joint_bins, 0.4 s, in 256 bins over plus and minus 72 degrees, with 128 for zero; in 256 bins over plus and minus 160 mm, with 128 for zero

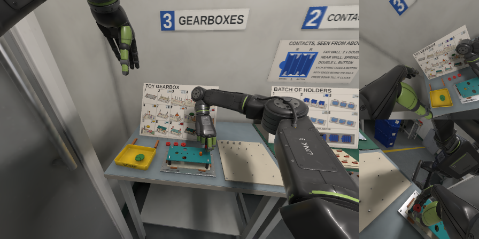R joints 109 45 -113 68 130 -116 -136, 443 -333 66, -3 -1 -100, -95 32 2, 16, tips 16 32 124, 24 63 125, 6 63 125, -10 43 56, -22 42 51. L joints 132 -10 -82 31 96 -92 27, 523 -82 390, -1 0 -100, -94 34 1, 96, tips 15 12 123, 21 -106 124, 4 -106 125, -13 -107 121, -28 -104 102. Torso joints 258. Base. Camera 104 -41 444, 79 -37 -50, -42 -91 0

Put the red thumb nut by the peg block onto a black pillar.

127 128 128 128 128 129 128 5 128 128 128 128 128 128 128 128 128 128 128 128 128 128 128 128 128 128 128 128 128 128 255 128 128 128 128 128 128 128 128 128 128 128 128 128 128 128 128 128 128 128
